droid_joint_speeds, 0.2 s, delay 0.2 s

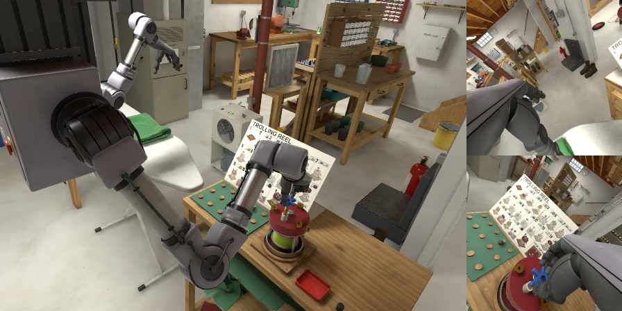R joints 16 34 116 43 -90 -1, 516 -365 224, 0 0 -100, 94 33 0, 27, tips 15 23 124, 23 70 125, 5 59 125, -12 43 56, -28 40 51. L joints 53 27 97 28 -112 3, 593 425 416, 0 0 -100, -100 0 0, 96, tips 15 12 123, 26 -105 124, 5 -106 125, -16 -106 122, -40 -102 103. Torso joints 804. Base. Camera -147 -771 805, 61 61 -51, 73 -68 7

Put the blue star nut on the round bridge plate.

[-0.06, -0.04, -0.04, -0.05, 0.08, -0.05, 0.88, 0.000, 0.000, 0.000, 0.000, 0.000, 0.000, 0.000, 0.000, 0.000, 0.000, 0.000, 0.000, 0.000, 0.000, 0.000, 0.00, 0.00, 0.00, 0.00, 0.00, 0.00, 0.00, 0.000, 0.000, 0.000, 0.000, 0.000, 0.000, 0.000, 0.000, 0.000, 0.000, 0.000, 0.000, 0.000, 0.000, 0.000, 0.000, 0.000, 0.000, 0.00]
